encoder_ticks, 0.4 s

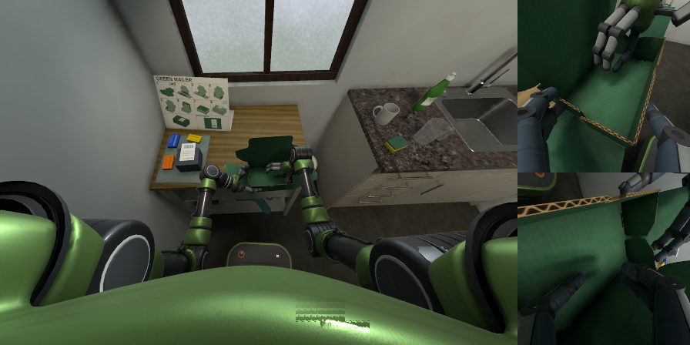R joints -8 9 86 6 -93 -75, 529 -48 41, 9 72 -69, 7 69 72, 50, tips 0 -35 146, 12 33 147, -12 33 147. L joints 2 -5 94 57 -100 13, 478 51 61, 49 -64 -59, -83 -54 -12, 115, tips 0 65 147, 12 -71 146, -12 -63 148. Torso joints 678. Base. Camera 92 4 864, 47 2 -88, 4 -100 0
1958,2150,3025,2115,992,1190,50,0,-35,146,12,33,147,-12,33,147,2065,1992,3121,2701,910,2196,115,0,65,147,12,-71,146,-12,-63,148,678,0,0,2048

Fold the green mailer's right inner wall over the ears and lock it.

1960,2149,3010,2117,1002,1187,80,0,-64,144,12,33,147,-12,33,147,2065,1999,3108,2715,913,2219,115,0,67,147,12,-65,148,-12,-65,147,676,0,0,2048
